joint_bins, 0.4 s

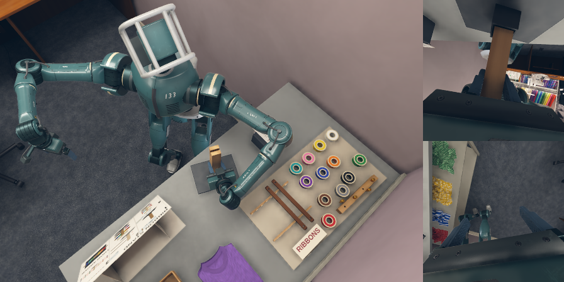R joints 127 60 -111 101 -71 98 -141, 433 -318 222, 0 0 -100, 0 -100 0, 110. L joints 114 67 -129 100 -31 105 60, 285 288 142, -74 -47 -49, 53 -85 0, 37. Torso joints 411. Base. Camera 675 393 1274, -39 -12 -91, -26 96 -1

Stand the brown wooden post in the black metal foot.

128 128 128 128 128 128 128 255 111 128 138 126 120 125 125 63 128 128 128 128
